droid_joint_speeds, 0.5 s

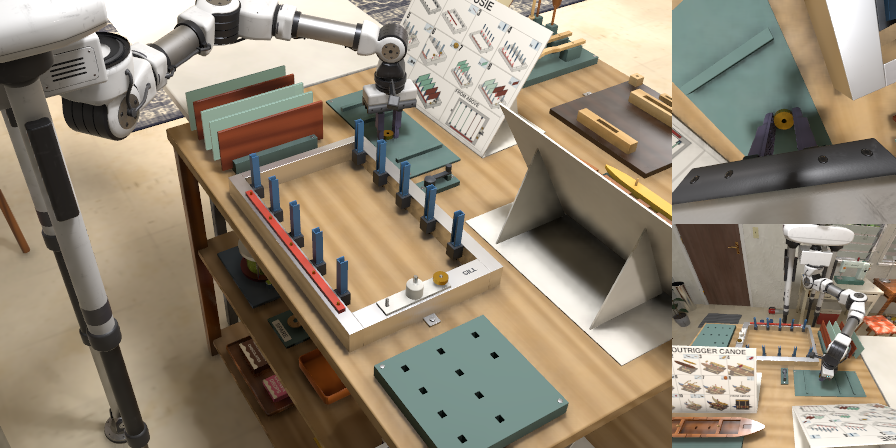R joints -38 92 100 77 86 81 68, 848 4 20, 0 0 -100, -96 27 0, 25. Torso joints 609. Base. Camera 12 -1184 992, 38 65 -65, 86 -51 0

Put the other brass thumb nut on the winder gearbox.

[-0.01, 0.25, -0.18, 0.04, -0.20, 0.24, -0.14, 1.00, 0.000, 0.000, 0.000, 0.000]
